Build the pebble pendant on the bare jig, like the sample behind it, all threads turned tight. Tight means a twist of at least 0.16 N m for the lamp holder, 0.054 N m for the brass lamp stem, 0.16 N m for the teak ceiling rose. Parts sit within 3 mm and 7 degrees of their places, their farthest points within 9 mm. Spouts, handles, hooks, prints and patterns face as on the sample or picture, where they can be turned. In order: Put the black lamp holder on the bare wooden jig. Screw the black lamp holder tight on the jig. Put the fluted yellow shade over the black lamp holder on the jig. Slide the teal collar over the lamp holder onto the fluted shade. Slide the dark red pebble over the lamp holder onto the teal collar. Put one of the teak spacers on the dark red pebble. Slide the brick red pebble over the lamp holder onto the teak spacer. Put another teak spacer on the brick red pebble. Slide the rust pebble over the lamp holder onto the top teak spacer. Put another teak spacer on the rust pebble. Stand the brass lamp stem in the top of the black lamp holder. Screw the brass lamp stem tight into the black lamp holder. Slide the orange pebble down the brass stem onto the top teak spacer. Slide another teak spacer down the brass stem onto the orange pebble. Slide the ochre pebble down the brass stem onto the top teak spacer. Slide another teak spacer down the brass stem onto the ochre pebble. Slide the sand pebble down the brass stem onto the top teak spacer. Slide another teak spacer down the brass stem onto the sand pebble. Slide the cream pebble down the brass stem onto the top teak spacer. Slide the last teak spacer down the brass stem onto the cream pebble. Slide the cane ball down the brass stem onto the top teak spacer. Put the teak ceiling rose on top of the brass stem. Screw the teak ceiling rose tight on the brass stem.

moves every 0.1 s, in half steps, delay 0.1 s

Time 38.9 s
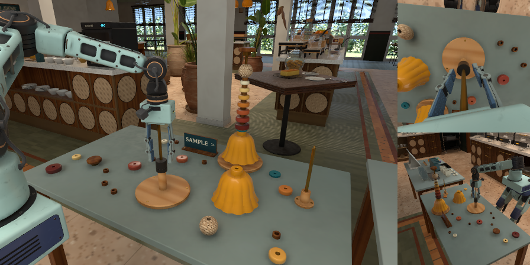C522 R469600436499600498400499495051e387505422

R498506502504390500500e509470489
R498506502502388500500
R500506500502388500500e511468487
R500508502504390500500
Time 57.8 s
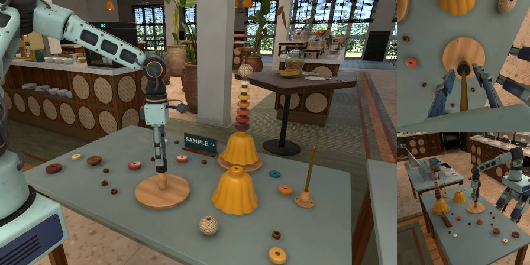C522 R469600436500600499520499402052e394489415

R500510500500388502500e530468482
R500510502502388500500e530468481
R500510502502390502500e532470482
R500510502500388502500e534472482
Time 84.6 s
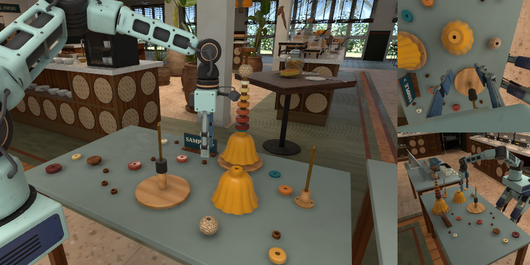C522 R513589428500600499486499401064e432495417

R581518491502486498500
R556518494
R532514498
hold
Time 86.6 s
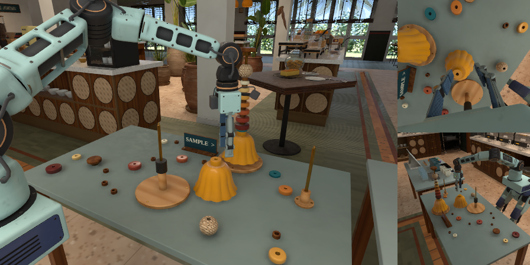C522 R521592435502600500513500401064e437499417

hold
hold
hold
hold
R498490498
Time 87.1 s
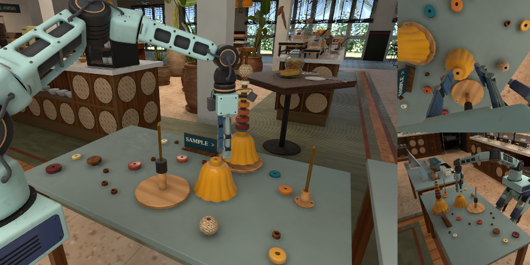C522 R520593435502600500513500401064e436499417

R493482495502500498500
R490478499501500492500
R489486505501500488500
R482502522501500490500
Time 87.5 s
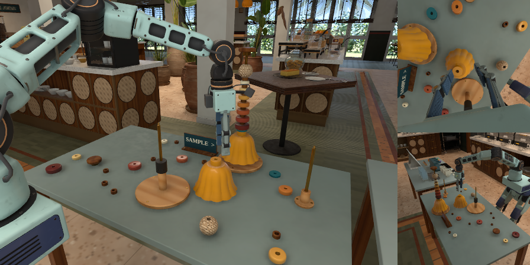C522 R518589435507600501513500401064e431495417

R476518533
R479520529500500498500
R486516520
hold
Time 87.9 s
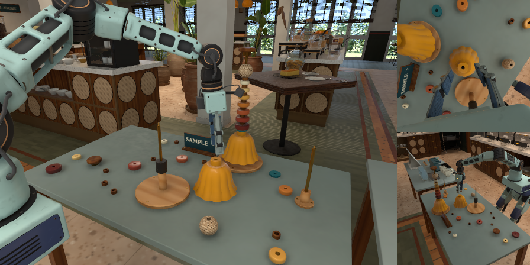C522 R514592441510600501513500401064e426496419

R496502504
hold
hold
hold
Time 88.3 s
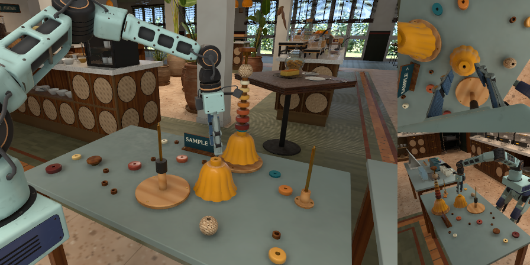C522 R514593441510600501513500401064e426497419

R500514498
R500530500
R502546500e504526514
R502552500
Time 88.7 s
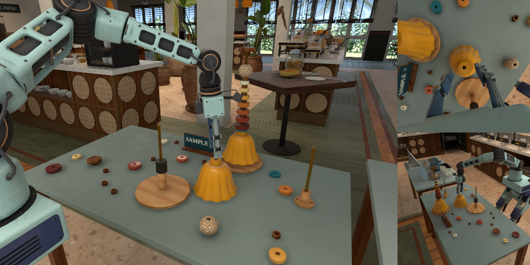C522 R514598441510600501513500401064e427499420

R500544500
R500528500
R500512500
hold
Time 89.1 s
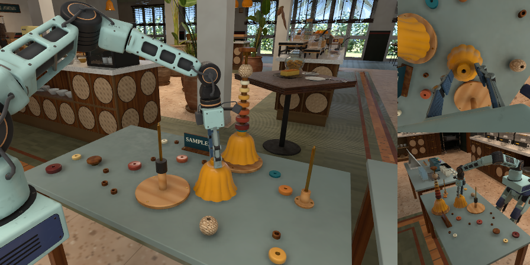C522 R514605441510600501513500401064e428503422

hold
R500500498500502500463
hold
hold
hold
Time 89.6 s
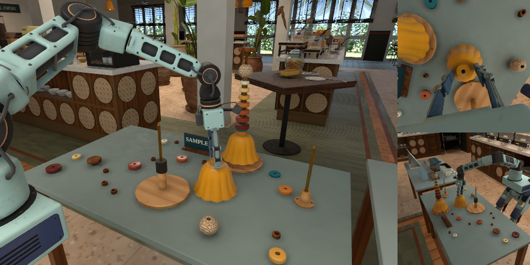C522 R514605441510600501512500401049e428503422

hold
hold
hold
hold
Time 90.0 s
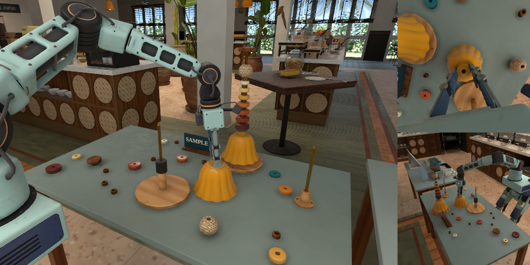C522 R514605441510600501512500401037e428503422

hold
hold
R500484496
R499462490
R496426484500498498500
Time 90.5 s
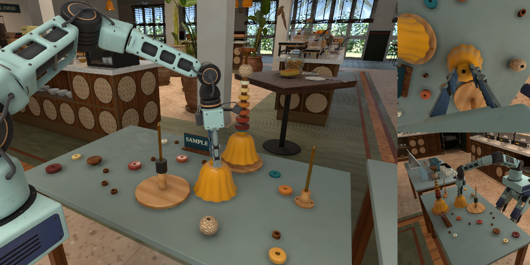C522 R514603440510600501512500401036e427500421

R491396477500496500500e475446477
R485378476500492500500e472438469
R483374478500488500500e474436463
R478370482500484500500e471434459
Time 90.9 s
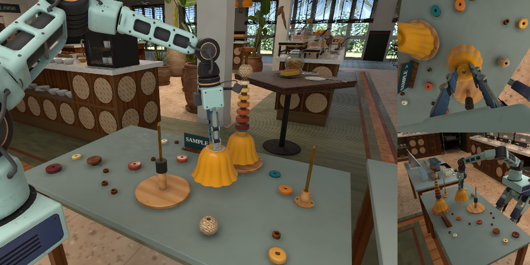C522 R512581436510599501517500401036e421487414

R472372487500480500500e471438455
R463376494500476500500e469440453
R454378499500470500500e464442450
R438388505500466500500e456446447
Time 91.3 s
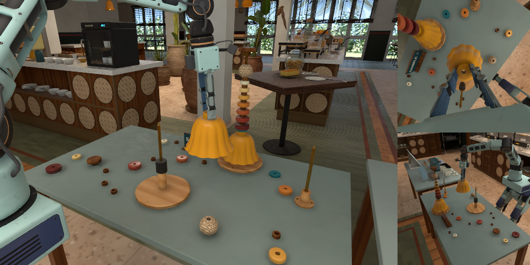C522 R505554434509600503533500406036e414474404

R421404509500466502500
R399428511500466502500
R387456513500470500500e425460440
R392488508500480500500e428476452
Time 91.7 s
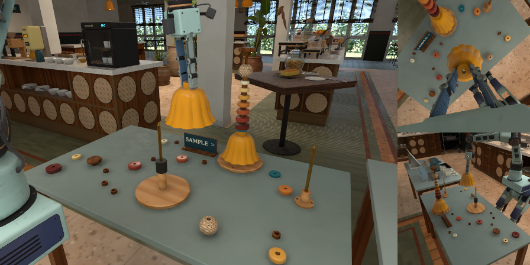C522 R487536435508599506555500417036e400464391

R406508505498490502500
R436514501
R462510500
R484506500
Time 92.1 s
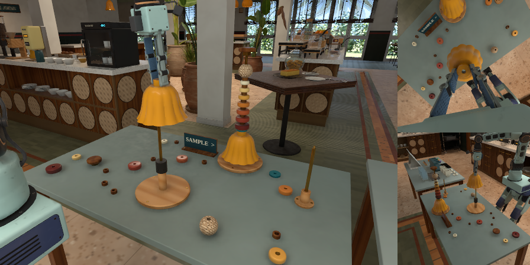C522 R469537436508600505561500421036e390462384

hold
hold
hold
R498498500
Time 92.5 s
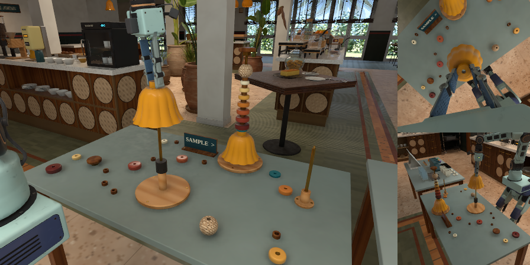C522 R468538436507600505561500420036e389462384

hold
hold
hold
R500512500
R500530500
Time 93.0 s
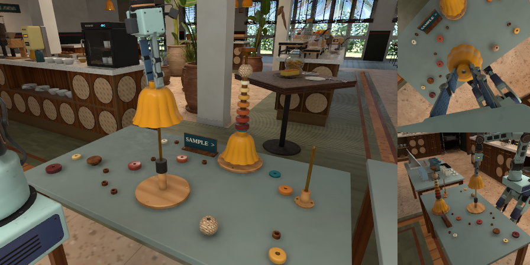C522 R468538436508600506561500420036e389462385

R500558500
R500576500
R500584500e497518528
R500578500
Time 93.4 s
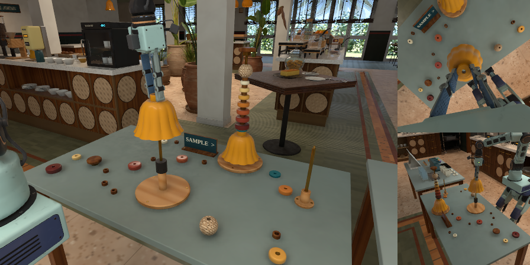C522 R468552436507600506561500420036e389465389

R500562500
R500540500
R500522498
R498514498
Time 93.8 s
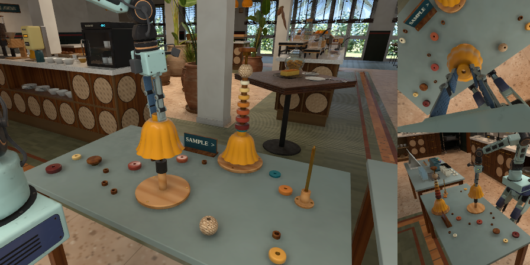C522 R468565436507600505561500420036e390467392

R500510500
R500512500
R500516500
R500524500
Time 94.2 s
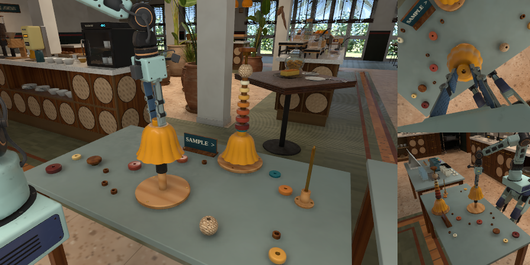C522 R468568436508600505561500420036e390468393

R500544500e502516522
R498566500
R500582500
R500588500
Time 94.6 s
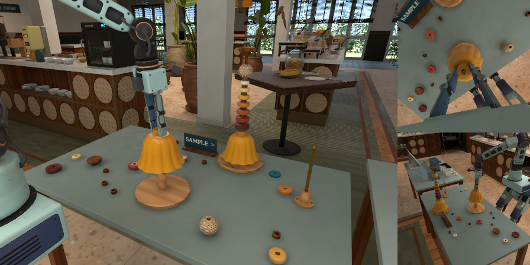C522 R468577436508600505561500420036e391470397

R500580500e514530537
R498564498e510528531
R500540500
R500522500
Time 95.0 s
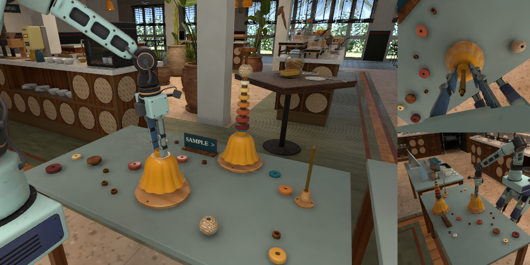C522 R468596436508600505561500420036e395477406

R500508500
hold
hold
R498502498500500500510
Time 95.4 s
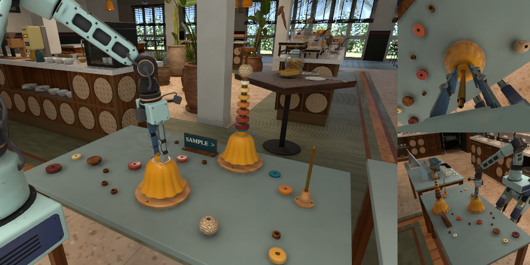C522 R468598436508600505561500420037e396478406

R498502498500500500507
hold
hold
R509496505500500500514
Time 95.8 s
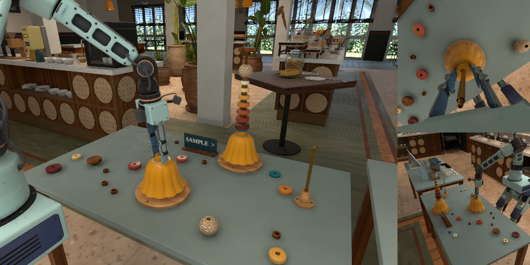C522 R468598436508600505561500420044e396478406

R521492510
R546490517
R577494523500498498500
R599502525504496496500
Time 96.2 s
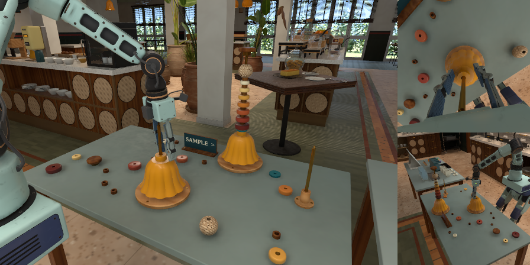C522 R478597439508600505561499421058e402481410

R616508527507494493500e576534530
R622512526509492489500e579538525
R626518526511492487500e582536517
R627520524513490487503e588538510
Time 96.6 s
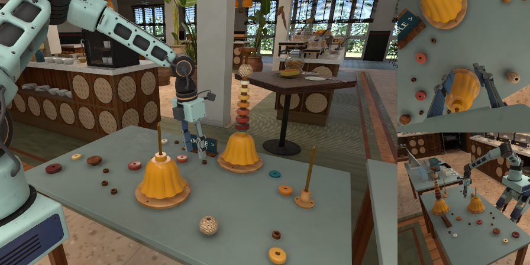C522 R504600445514598511565499424058e420489415

R624522524513490487500e589538504
R628524526514488484506e591542500
R626526526514488484500
R626530526516488484500
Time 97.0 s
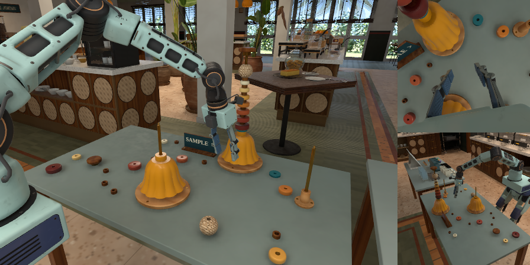C522 R530605450521596521571500430064e439499416

R624534526517488486500
R622534526517488486500
R620538529516488484500e589576472
R612540530516490484503e585582466
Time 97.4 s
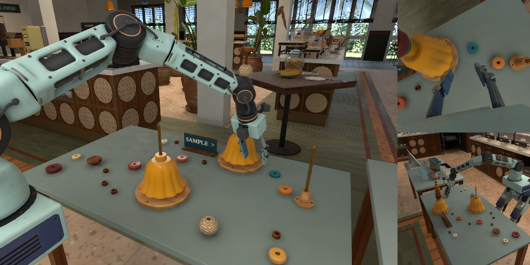C522 R557613456527590533577500436064e461513411

R594542532517490488500e572586462
R567532527513492490500e555574468
R541526522509494493500
R520514516
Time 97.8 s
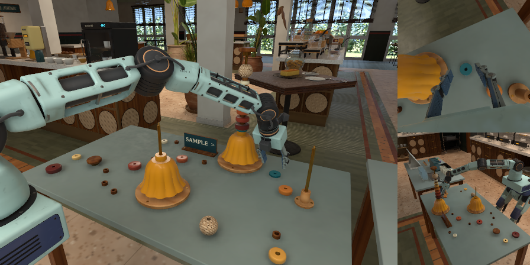C522 R572621461530586542581501441067e473530404

hold
R502500502502500498500
hold
R500500502
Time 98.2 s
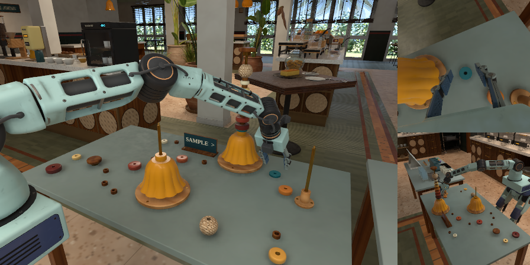C522 R573621462531585543581500441067e474531403

hold
hold
hold
R500510500
R502520502
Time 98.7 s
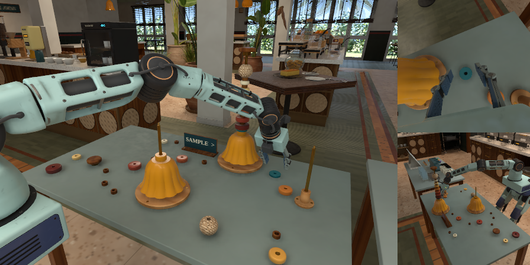C522 R573622462531585543581500441067e474532403

R502532502
R500538500
R500532500
R500522500
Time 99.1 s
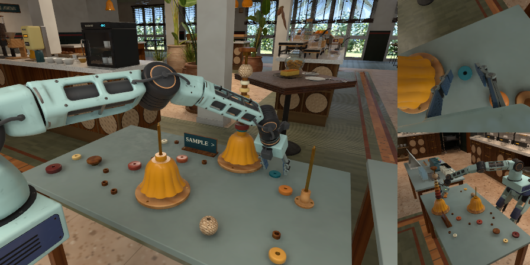C522 R573629462531585543581500441067e476537402

hold
R500502500
R500500500500502500466
hold
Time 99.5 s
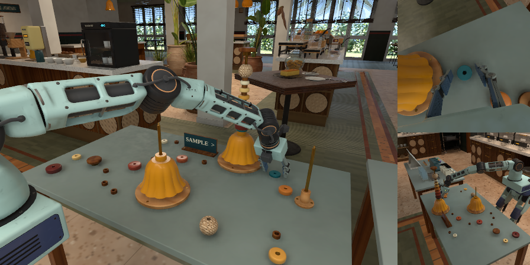C522 R573630462531585543581500441066e476538402

R500500500500500500500
hold
hold
hold
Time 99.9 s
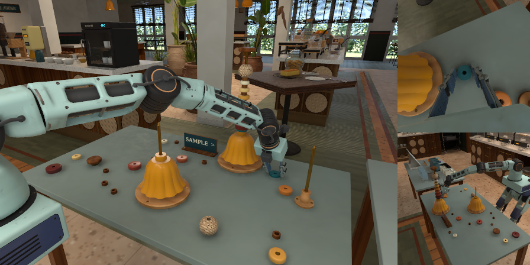C522 R573630462531585543581500441042e476538402

hold
hold
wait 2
R500486496
R497466490500496500500
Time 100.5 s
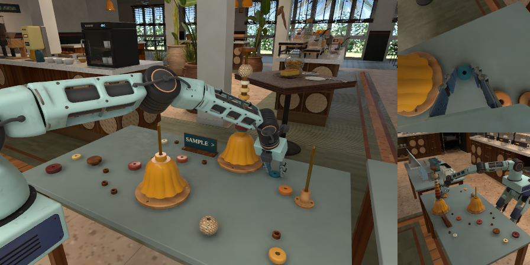C522 R573630462531585543581500441042e475537402

R482438482500482500500
R461420474500468500500
R441410473500460502500e481398492
R424412472498456502500
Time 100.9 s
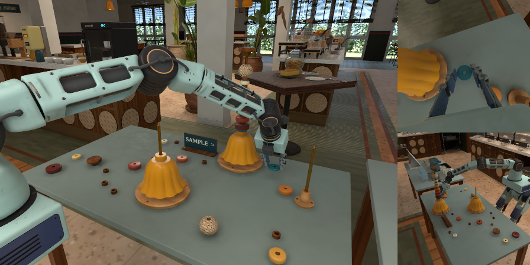C522 R567616458525584548589500454042e473518401

R415416475498454502500
R411420476498452502500
R407424476498452502500
R405428477498452502500
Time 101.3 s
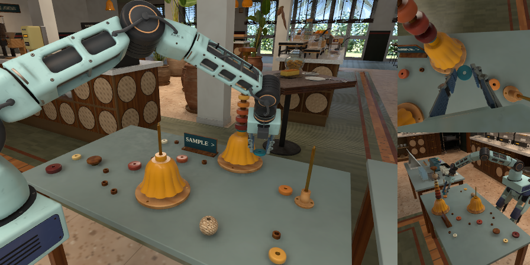C522 R549598453507584553599500487042e466498397

R405432477498454502500
R403436477498454502500e462442486
R399438479500454502500e458446487
R395440478500454502500
